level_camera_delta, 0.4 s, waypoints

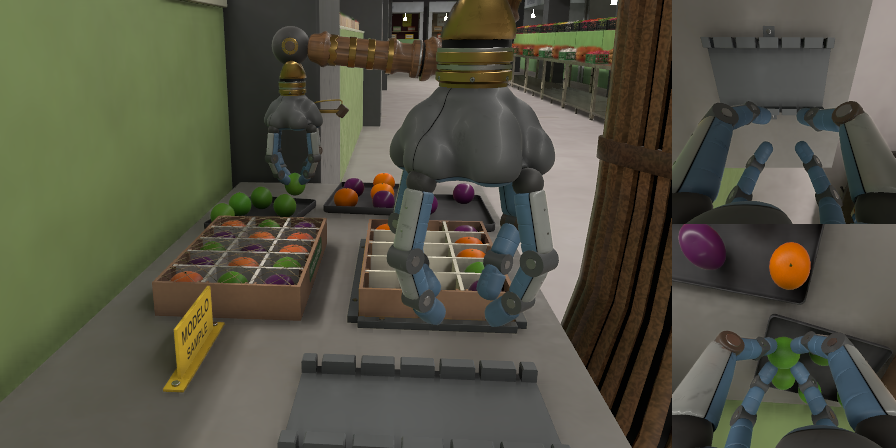R -94 295 1391, 1 100 0, -70 0 -71, 34, tips 0 -27 178, 26 0 178, 0 27 178, -27 0 178. L 111 215 514, 0 100 0, 77 0 64, 55, tips 0 37 179, 37 0 179, 0 -37 178, -37 0 179. Camera 1195, 0 28 96, 100 0 0

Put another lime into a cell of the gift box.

R520460470500500500486t500506497i489500495m500490495r510500496 L500500500500500500501t500500500i500500500m500500500r500500500
